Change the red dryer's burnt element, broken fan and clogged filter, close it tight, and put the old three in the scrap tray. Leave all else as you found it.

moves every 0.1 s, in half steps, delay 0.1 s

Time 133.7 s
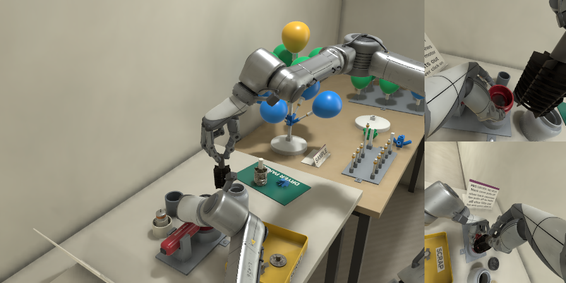C528 R505617453499600501403500477005t517539634i525561635m506559636r489547560e601573512 L485659456521569569596500472041t512489634i517413635m507452567r489453560e504644327

R603526465498488498500t500524491e552512531 Lt502474497
R595542468498488498500t500524491e545524526 Lt502474497
R582558470498488498500t500524491e537542523 Lt502474497
R559582479498488498500t500524491e526556515 Lt502474497
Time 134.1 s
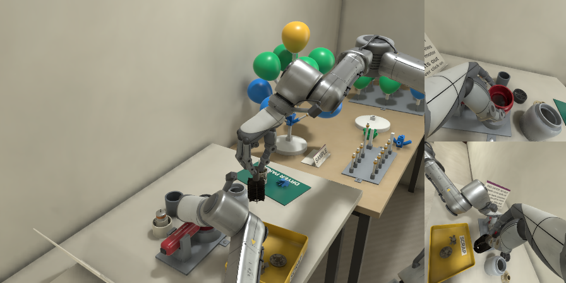C528 R522624446499600501405499470005t517539634i525561635m506560636r489547560e609575517 L485659456521569569596500472041t512489634i517413635m507452567r489453560e504644327

R534598488500488498500t500524491e515570508 Lt502474497e502502502
R515604494500490498500t500524491e506576503 Lt502474497
R504600497498492500500t500524491e504572499 Lt502474497
R502586498498492500500t499524491e504564497 Lt503474497
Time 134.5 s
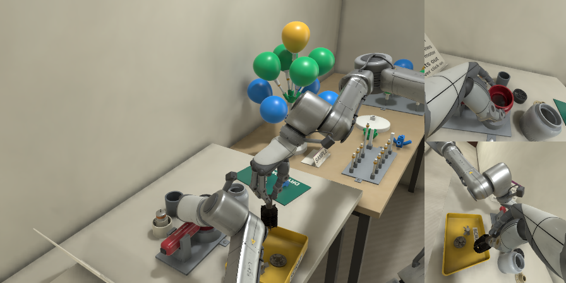C528 R529644444500600500407500463005t517539634i525561635m506560636r489547560e613589519 L485659456521569569596500472041t512489634i517413635m507452567r489453560e504644327

R502562500500494500500t499524491e504548497 L502504500t502474497
R502544500t499524491e502534496 L502502500t503474497
R502534498t499524491e501526496 Lt503474497
R502520498t499524491e500514498 Lt503474497
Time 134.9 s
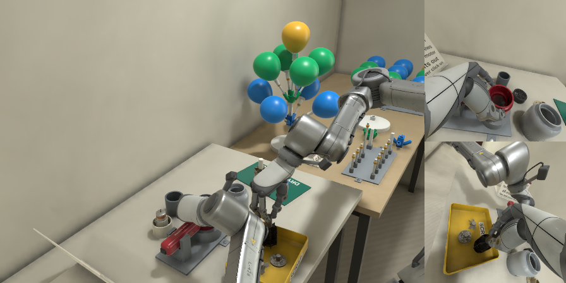C528 R529657444500600500408500460005t517539634i525561635m506560636r489547560e614600518 L485659456521569569596500472041t512489634i517413635m507452567r489453560e504644327

Rt499524491 L502502500t503474497
Rt499524490 Lt503474497
Rt499524490 Lt503475497
R502494500t499524490m501489495 L502498500500500500500t503475497
Rt498523491 Lt503475497
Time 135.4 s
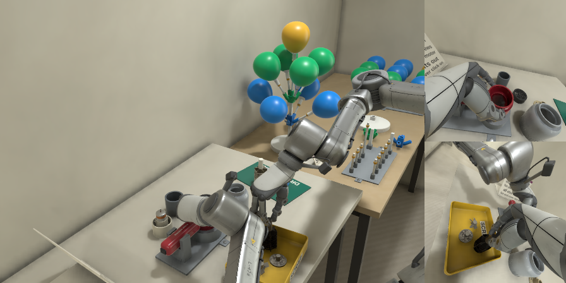C528 R529659444500600500408500460005t517539634i525561635m505560636r489547560e614602518 L485659456521569569596499472040t512489634i517413635m507452567r489453560e504644327

Rt498523491m500489495 Lt503475497
Rt498524490 Lt503473496i502524496
Rt498522491m499490495 Lt503475496i502523496
R500504498t499511497i499494498m500495498 Lt501488499i501511499
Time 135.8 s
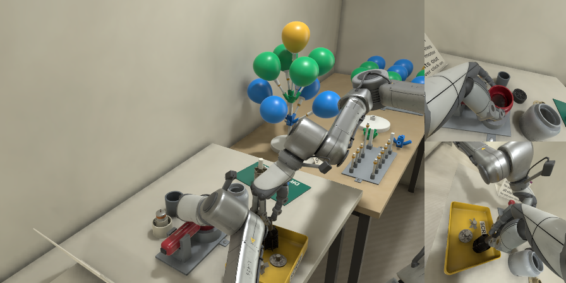C528 R529659444500600500408500460006t517539634i526562636m507560636r489547560e614601518 L485659456521569569596499472039t512488634i516414635m507452567r489453560e503643327

Rt500499500i501500500m501500500 Lt500501500i501500500
Ri500501500m501501500
R502500500 Lt500501500i500499500
Rt500500499i499501500m500501500
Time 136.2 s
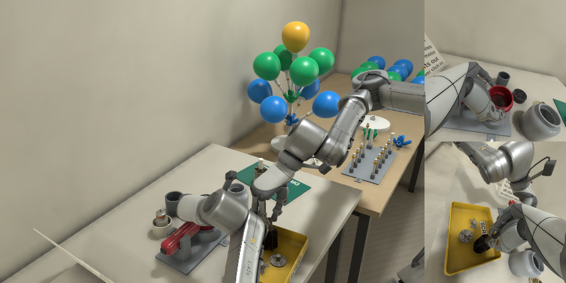C528 R529659444500600500408500460009t516536635i527563636m507561636r489547560e614602518 L485659456521569569596499472041t512489634i517412635m507452567r489453560e503643327

Ri499501500m500502500 Lt500501500i500499500
Rt499496500i500505500m499506500r500499501 Lt499505500i500495500m500500501r500501501
Rt499492500i500509499m499512499r500498505 Lt498510500i500488500m500501506r500502505
Rt499492500m499509499r500497507 Lt498512500i500488500r500503507
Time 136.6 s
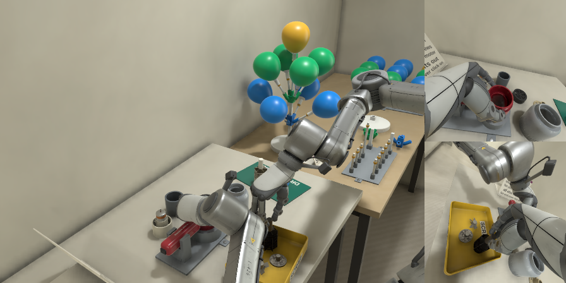C528 R529659444500600500408500460013t516535634i525565636m507564636r489547560e614602518 L485659456521569569596499472044t512492634i516410635m507452568r489453560e504643327

Rt499496500i500504500r500497507 L502498498t499505500i500494500m500500506r500503507
Rt500500501m501500500r500499506 Lt500499500m499500506r500501506
Rt500501500m500499500 Lt501496500i500501500m499500506r500500504
Ri500499500m500499500
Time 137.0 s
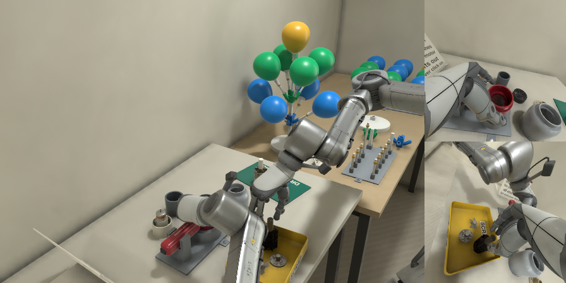C528 R529659444500600500408500460028t515528635i526572636m507572635r489543569e614602518 L485659456521569569596499472057t510499634i516400635m507453577r489457569e504644327

Rr500500501 Lm500500502r500500501
R502488500 L499496490504500501500r500500501
R502470500 L495490475510500499500
R502456516 L489484456517500496500
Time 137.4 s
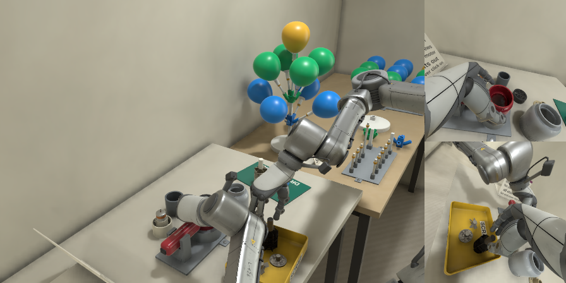C528 R529658444500600500408500460026t515529634i526572635m507572635r489543571e614601518 L485659456521569570596500472055t511498634i516400635m506453580r489457571e504644326

R505448543 L484478439523500493500
R505456573 L483472431527500491500
R508476596 L481472429527500491500e527502419
R507490606 L481472429527500493500e528500421
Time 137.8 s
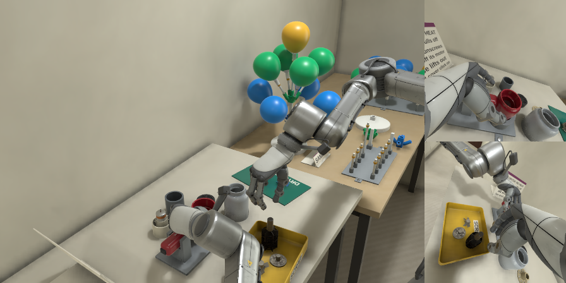C528 R529648456500600500408500460026t515529634i526572635m507572635r489543571e623589523 L481653443524554581596500472055t511498634i516400635m506453580r489456571e510646307

R506494610 L483472431527500493500e533502428
R506494608 L485478442525500493500
R508492608 L487482456519500494500
R508492608 L493490473510500497500
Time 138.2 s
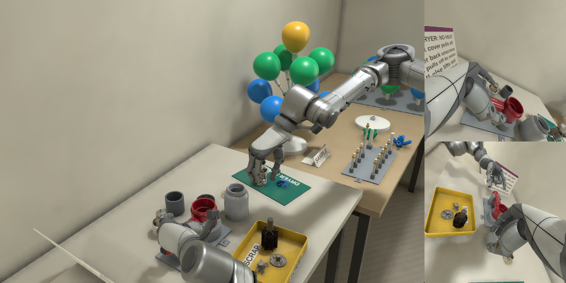C528 R530647476500600500409500460026t515529634i526572635m507572635r489543571e632584525 L477648431526539588596500472055t511498634i516400635m506453580r489456571e515646296

R506492610 L499496490504500499500
R506494608
R506494608
R507498602e504498501
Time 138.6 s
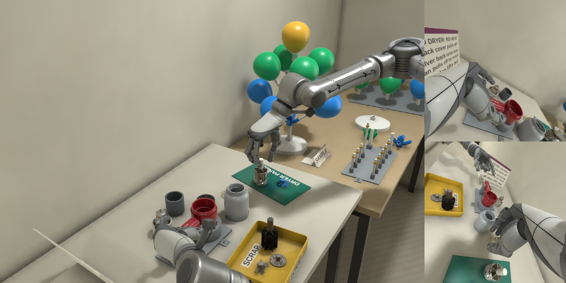C528 R532646503500600499408500460026t515529634i526572635m507572635r489543571e641580526 L476647427527534590596500472055t511498634i516400635m506453580r489456571e517646293

R506508594e498504500
R505522567
R504534533
R501528508
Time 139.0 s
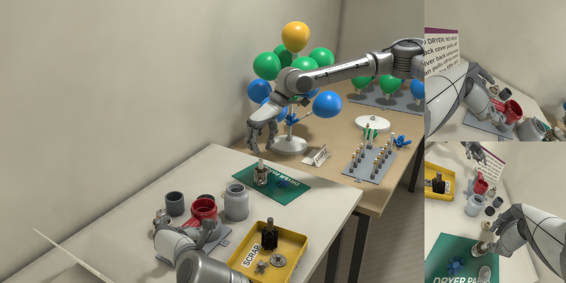C528 R533649520500600499408500460026t515529634i526572635m507572635r489543571e641583526 L476647427526534590596500472055t511498634i516400635m506453580r489456571e517646293

R500512500
hold
hold
hold
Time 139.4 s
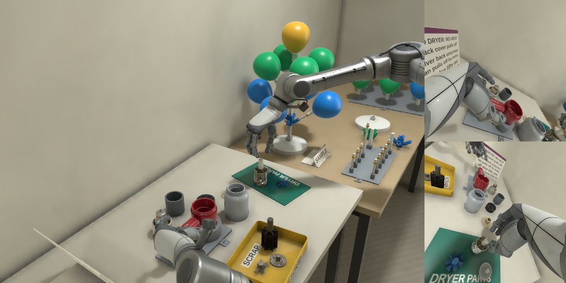C528 R532652521500600500408500460026t515529634i526572635m507572635r489543571e640583526 L476647427526534590596500472055t511498634i516400635m506453580r489456571e517646293

R502498498
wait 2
R502496496
hold
R500498498
hold
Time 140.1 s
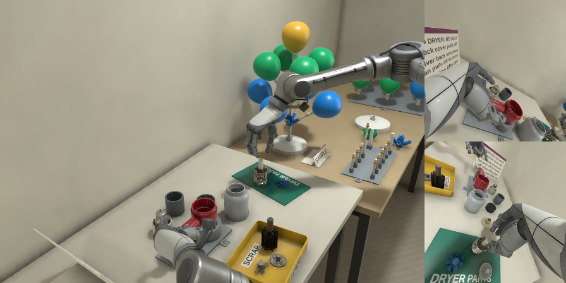C528 R532652521500600500408500460026t515529634i526572635m507572635r489543571e640583526 L476647427526534590596500472055t511498634i516400635m506453580r489456571e517646293

hold
R502512496t500502500i500499500m500499500
R502524496t500505499i500497499m500497499
R502530496t500501500i500499500m500499500
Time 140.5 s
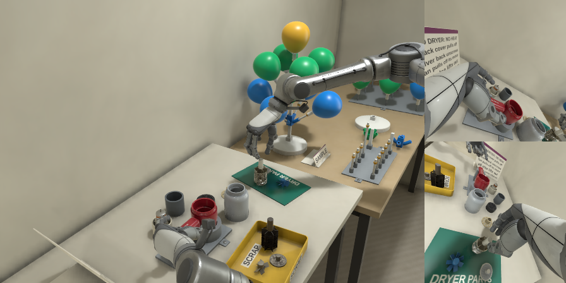C528 R532655520500600500408500460023t515531634i526570635m507571635r489543571e640585526 L476647427526534590596500472055t511498634i516400635m506453580r489456571e517646293

R502526498t500505499i500497499m500497499
R502516498t501512497i499494499m500495498r500501497
Rt500499500i500501500m500501500r500500501
Rt499495501i500503501r500500501
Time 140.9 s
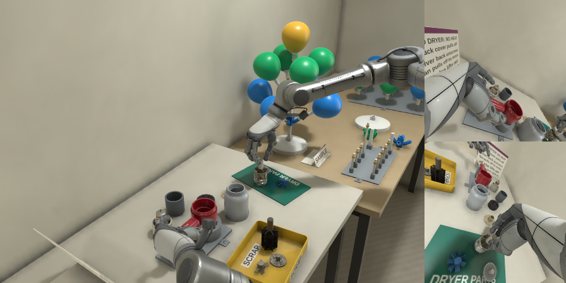C528 R532659520500600500408500460012t517538632i525566634m507567634r489544569e640587526 L476647428526534590596500472055t511498634i516400635m506453580r489456571e517646293

Rt498492502
Rt500498501i500500501m500500501
Rt501504500i500495500m500496500
Rt501506500
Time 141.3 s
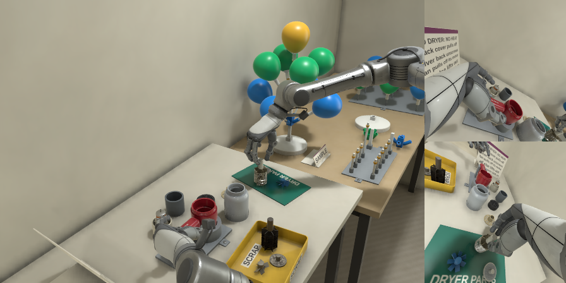C528 R532659520500600500408500460020t516532634i525569636m507569635r489544571e640587526 L476647427526534590596500472055t511498634i516400635m506453580r489456571e517646293

Ri500494500m500495500
Rt501504500i500495500m500496500
Rt501504500i500495500m500496500
Rt500499500i500494500m500501500
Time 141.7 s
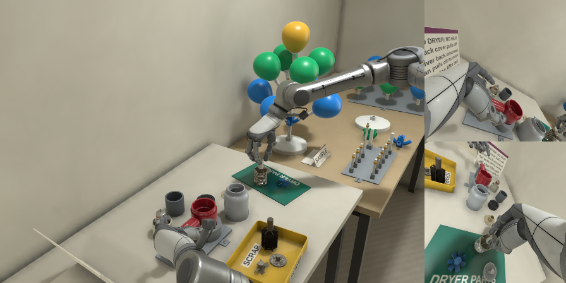C528 R532659520500600500408500460010t516537634i526562636m507565635r489544571e640587526 L476647427526534590596500472055t511498634i516400635m506453580r489456571e517646293

Rm500501500
Rt501508497i499496498m500496498r500500499
Rt502517495i499495497m500492497r500500497
R500496498t501514496
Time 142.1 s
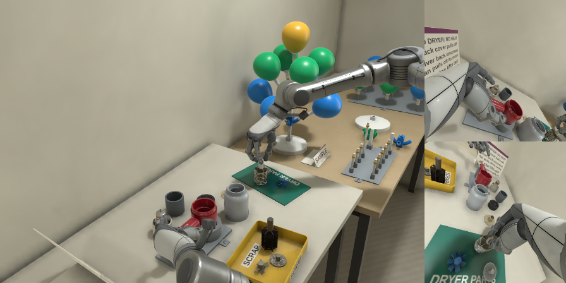C528 R532659520500600500408500460006t517539634i525558635m507565635r489544570e640587526 L476647427526534590596500472055t511498634i516400635m506453580r489456571e517646293

R500478498t501513496i499495498m499491497r500500497
R501454496t501512496r500500497
R497428490t501512496m499490496r500500497e494466499
R488410480t500512496i499497499r500500497e490454497
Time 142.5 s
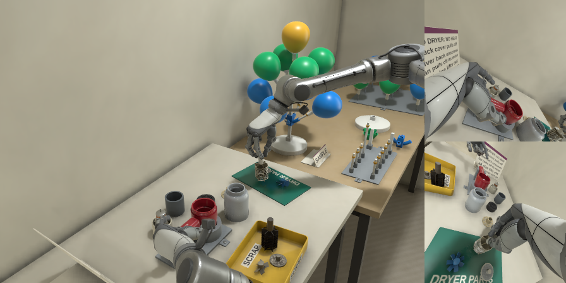C528 R532653520500600500408500460004t517540634i525556634m506565636r489544567e640585526 L476647428527534590596500472055t511498634i516400635m506453580r489456571e517646293

R473412462t500512496r500501497
R457424440t500512496r500501497
R445446424t500513496r500501497
R438462417t500515495m500489495
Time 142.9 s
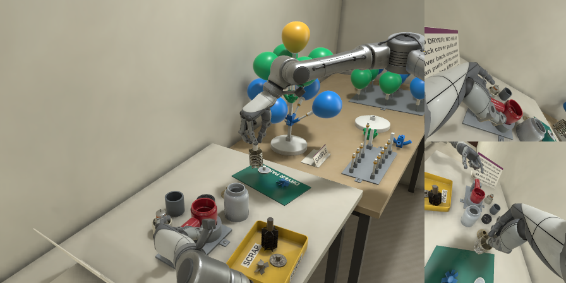C528 R525635511500600500408500460004t517540634i525556634m506565636r489545563e636576525 L476647427526534590596500472055t511498634i516400635m506453580r489456571e517646293

R439470413t500512496m500490495r500501498e428486481
R439470413t500512496m500489495
R439468413t500513496r500502499 L502496498
R439468413t499512496i499498499
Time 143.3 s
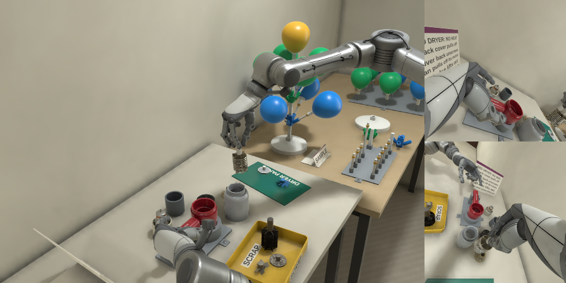C528 R511629492501600500408501460004t517540634i525556634m506565636r489546560e622573521 L476647427527534590596500472055t511498634i516400635m506453580r489456571e517647293

R439470413t499512496
R438472415t499512496e421484460
R438474415t499512496
R440480416t499514495i499497499m500488494
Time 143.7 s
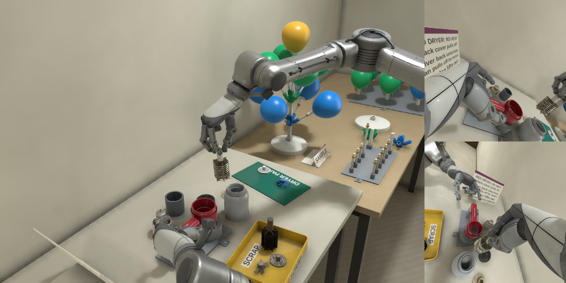C528 R495622471501600500408501460004t517540634i525557634m506565636r489547560e601569511 L476647427526534590596500472055t511498634i516400635m506453580r489456571e517646293

R449512427t499517494i499496499m500487494
R461542445t500519493i499495498m499486493
R480552469t500519493
R495544489t499518493
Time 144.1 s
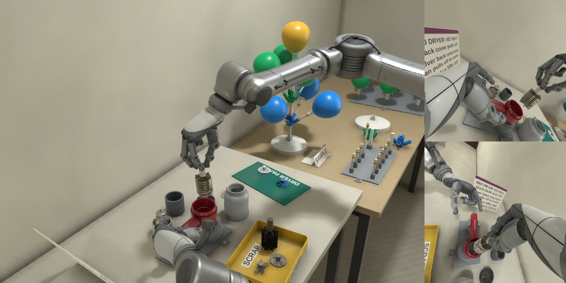C528 R486629459501600500408501460003t517541634i525556634m506565636r489547560e590573504 L476647427526534590596500472055t511498634i516400635m506453580r489456571e517646293

R504526501t499515495i499498499m500487494
Rt498511496i499500500m500489495e496500498
Rt498511496i500499500
R502496498t498512496i500499500
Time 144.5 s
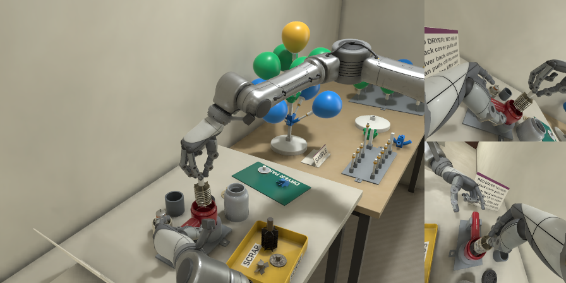C528 R486633459500600500408500460004t517540634i525556634m506565636r489547560e590574504 L476647427527534590596500472055t511498634i516400635m506453580r489456571e517646293

Rt498512496
Rt498512496
Rt497512496
Rt497512496
Rt497512496
Rt497512496m500488494
R504498501t497512496i500500499
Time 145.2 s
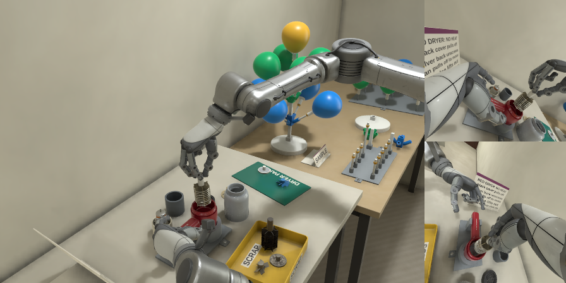C528 R486632459500600500408500460004t517540634i525556634m506565636r489547560e590574504 L476647427527534590596500472055t511498634i516400635m506453580r489456571e517646293

R506498503t497512496
Rt496512495
Rt496512496i500500501
Rt496512496
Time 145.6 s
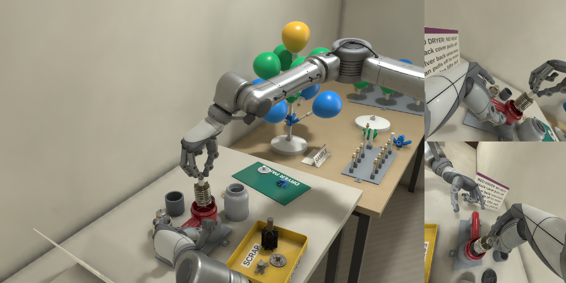C528 R486632459500600500408500460004t517540634i525557634m506565635r489547560e590574505 L476647427527534590596500472055t511498634i516400635m506453580r489456571e517646293

Rt496512496
R504500499501500504500t496512496
R510504497507500509500t496512495
R512514498507500511500t496512495
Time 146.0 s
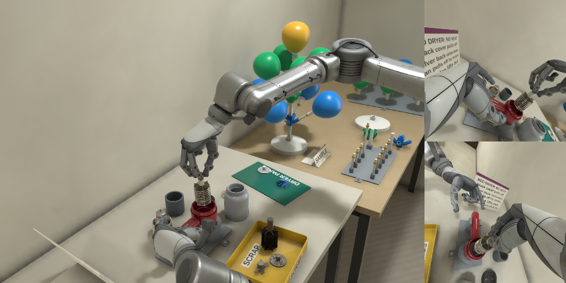C528 R486633459499600500408499460004t517540634i525556635m506564635r489547560e590575505 L476647427527534590596500472055t511498634i516400635m506453580r489456571e517646293

R508528497t495512496
R504532499t495512496
R502522500t495512496
R502512500t495512496
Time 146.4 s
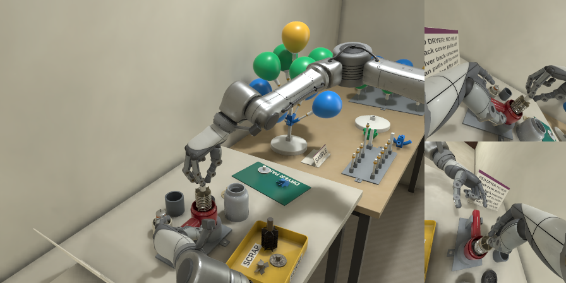C528 R487639459494600503409496460004t517540634i525557635m506564635r489547560e592579506 L476647427527534590596500472055t511498634i516400635m506453580r489456571e517646293

R504508501t495512496
R504510501t495512496
R504514501t495512496
R504520499t495512496
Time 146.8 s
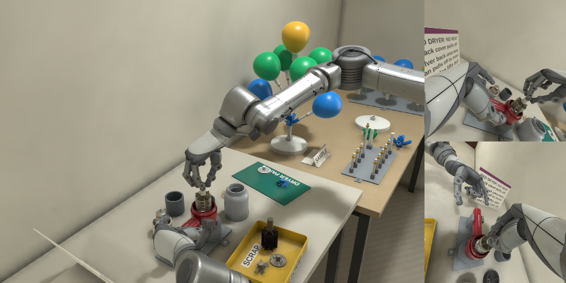C528 R487641459494600503409496460004t517540634i525557635m506564635r489547560e592580506 L476647427527534590596500472055t511498634i516400635m506453580r489456571e517646293

R504532501t495514495i500499499m500488494
R503544504t495516494i498494497m500488494
R502542502t496519493i498493497m500486494
R504540502t495518493i499495498m500486494
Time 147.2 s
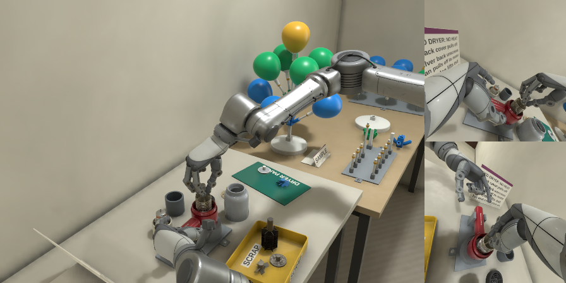C528 R487646458494600503409496460003t517540633i525555634m506564634r489547560e591585506 L476647427526534590596500472055t511498634i516400635m506453580r489456571e517646293

R503550506t502519493i499495498m500489496
R500556512t502518493e495528495
R500560518t501517494
R499538508t501517494i499496498
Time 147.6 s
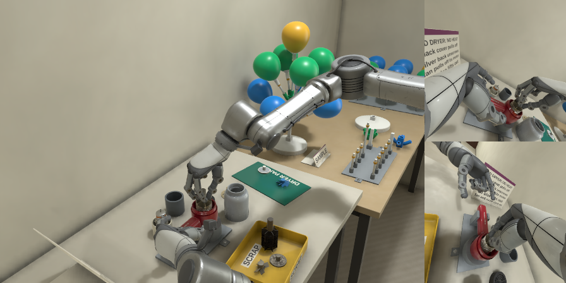C528 R487651457494600504409496460002t517542633i525555634m507566635r489547560e591588506 L477646427526534590596500472055t511498634i516400635m506453580r489456571e517646293

R506520499t501517494
R506514497t501518494
R504518499t501517493
R502516502t501517493
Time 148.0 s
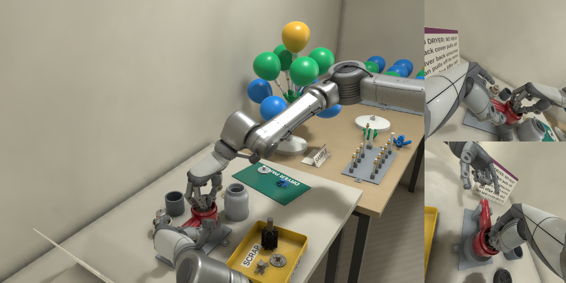C528 R487657458494600503409496460002t517542633i525555633m507566636r489547560e591591506 L476647427527534590596500472055t511498634i516400635m506453580r489456571e517646293

Rt501517493
Rt501517493
Rt501517493
Rt501517493
R502498500500500500500t501518493
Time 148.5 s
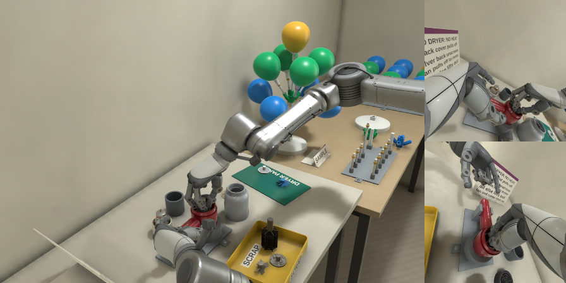C528 R487658458493600503409495459002t517542633i525555633m507566636r489547560e591592506 L476647427526534590596500472055t511498634i516400635m506453580r489456571e517646293

Rt501518494i499497499
R502500500t501517493m499486494
Rt501517493
R504498501500500500500t501517493
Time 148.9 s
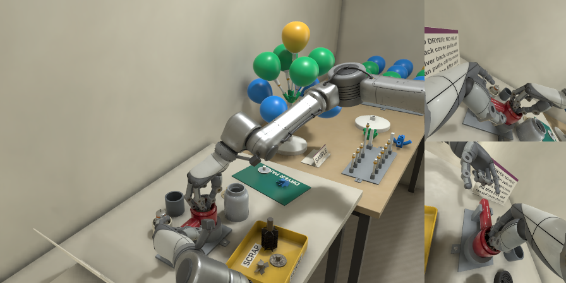C528 R487658458493600503409495459002t517542633i525555634m507567636r489547560e591592506 L476647427527534590596500472055t511498634i516400635m506453580r489456571e517646293

Rt501517493
Rt501517493
Rt501517493
Rt501517493
Rt501509497i499498499m499492497
Rt500501500i500500501m500499500
Rt500499500i500501500m500501500
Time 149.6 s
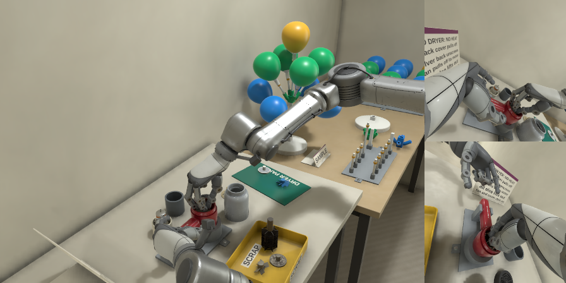C528 R487658458493600503409495459002t517542633i525555634m507567636r489547560e592592506 L476647427527534590596500472055t511498634i516400635m506453580r489456571e517646293

hold
Rt500500499i500502499m500501499
Rt500499500i500502500m500501500
Rt499495500i500507501m500505500
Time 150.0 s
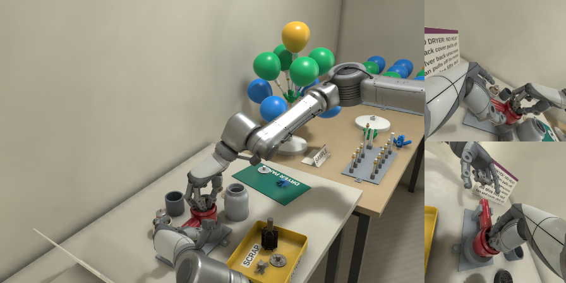C528 R487658458493600503409495459005t517540633i525556634m507568636r489547560e592592506 L476647427527534590596500472055t511498634i516400635m506453580r489456571e517646293

Rt498489500i501515501m500508499r500498505
Rt498489501i501518501m500509499
Ri501510501m500508500r500499506
Rt499493502i500502501r500499506
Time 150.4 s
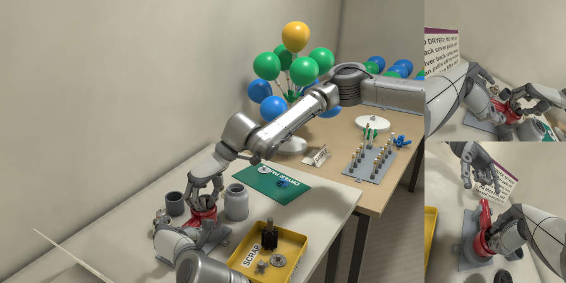C528 R487657458493600503409495459021t516534633i525570635m507572634r489545564e592592506 L476647427527534590596500472055t511498634i516400635m506453580r489456571e517646293

Rt499494501i500503501m500505502r500498506
R502502498t499497501i500502501m500502502
Rt500505499i500498500m500500501r500500501
Rt501513497i500494499m500496500r500500497
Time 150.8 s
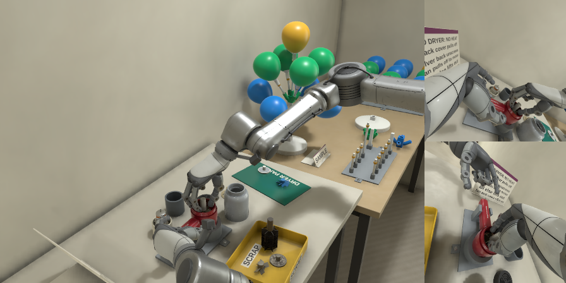C528 R487657458493600503409495459023t516533633i525571635m507573634r489543571e592592506 L476647427527534590596500472055t511498634i516400635m506453580r489456571e517646293

Rt501516496i499493498m500495499
R504496501500500498500t499492502i500503501m500500502r500500501
R504482502t497486503m500503502r500500503
R507464511500500498500t497484503
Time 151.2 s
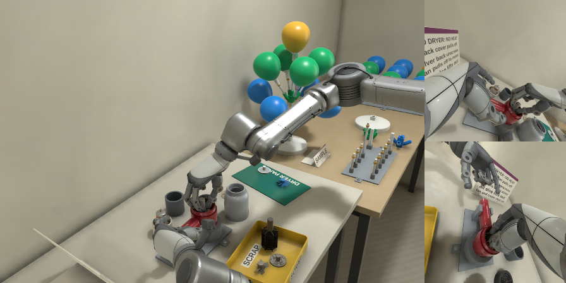C528 R487657458493600503409495459010t517541632i524566634m507570634r489543569e591592506 L476647427527534590596500472055t511498634i516400635m506453580r489456571e517646293

R513444528501500496500t499495500m500501500
R522448551
R533478575498500498500t500502500
R539504590496500498500t500501500
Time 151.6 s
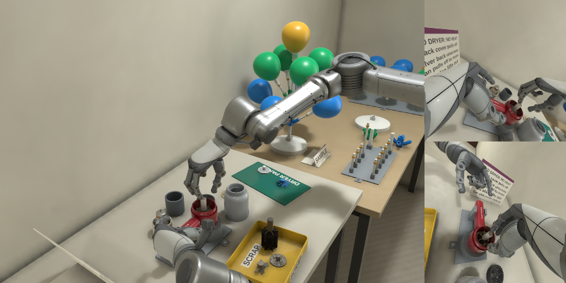C528 R490648466495600503409497459027t515528634i525572636m507572635r489543571e597584511 L476647427527534590596500472055t511498634i516400635m506453580r489456571e517646293

R538516596t500501500e545498528
R538520594498502498500
R538518594
R539524590501500496500
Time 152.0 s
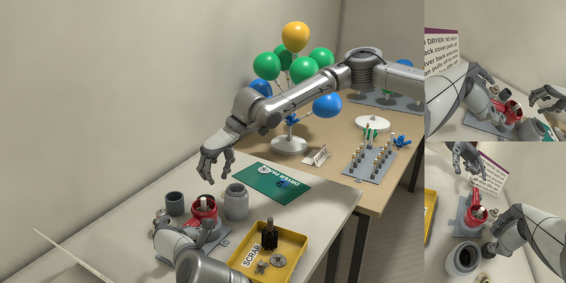C528 R497651484497600501408497460026t515529634i525572636m507572635r489543571e605584515 L476647427527534590596500472055t511498634i516400635m506453580r489456571e518645293

R535532587
R529548572498500498500
R522566551498500498500
R515566528e495536495
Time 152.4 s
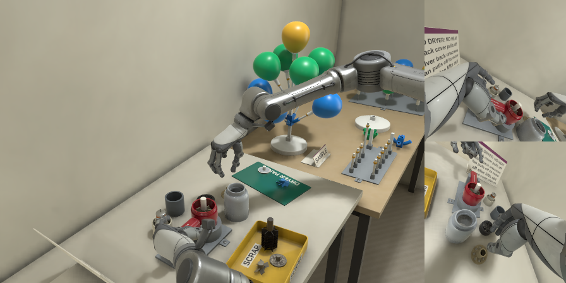C528 R504660504499600500408499460026t515529634i525572636m507572635r489543571e613591519 L476647427526534590596500472055t511498634i516400635m506453580r489456571e518645293

R507552511500500498500
R504530502
hold
hold
